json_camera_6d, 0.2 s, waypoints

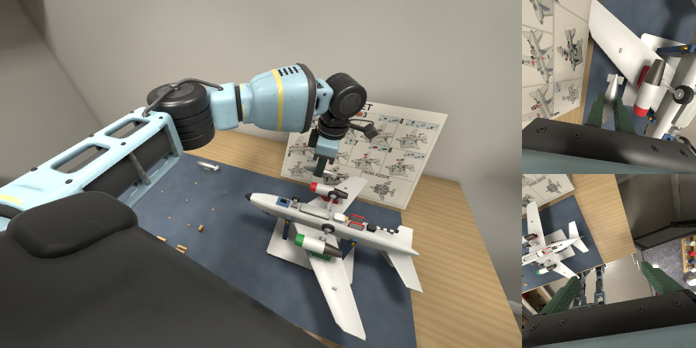R 422 53 139, 0 69 72, 88 35 -33, 110. L 162 -13 550, -1 69 72, -36 67 -65, 18. Base. Head 29 46. Camera 548, 0 -69 -72
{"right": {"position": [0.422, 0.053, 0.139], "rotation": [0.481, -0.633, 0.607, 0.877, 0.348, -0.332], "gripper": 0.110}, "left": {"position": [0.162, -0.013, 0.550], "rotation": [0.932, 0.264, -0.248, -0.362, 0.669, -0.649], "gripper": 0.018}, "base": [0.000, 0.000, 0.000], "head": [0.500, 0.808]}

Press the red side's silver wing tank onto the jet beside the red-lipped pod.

{"right": {"position": [0.422, 0.052, 0.139], "rotation": [0.481, -0.634, 0.606, 0.877, 0.348, -0.332], "gripper": 0.110}, "left": {"position": [0.207, 0.000, 0.537], "rotation": [0.932, 0.262, -0.251, -0.362, 0.672, -0.645], "gripper": 0.000}, "base": [0.000, 0.000, 0.000], "head": [0.499, 0.806]}
